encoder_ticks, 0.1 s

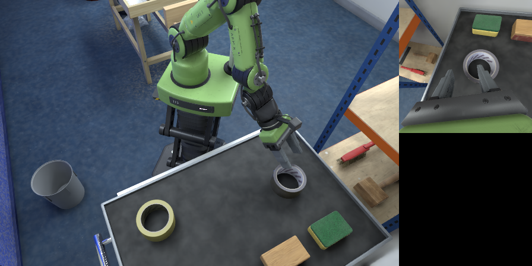R joints -54 36 -7 127 -17 -22 161, 271 403 82, 24 62 -74, 93 -36 0, 54. Torso joints 325. Camera 744 287 782, -55 -20 -81, -31 95 -2
1428,2455,1974,3488,1850,1796,3876,54,325

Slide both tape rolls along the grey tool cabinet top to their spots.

1427,2457,1976,3487,1850,1795,3876,54,324
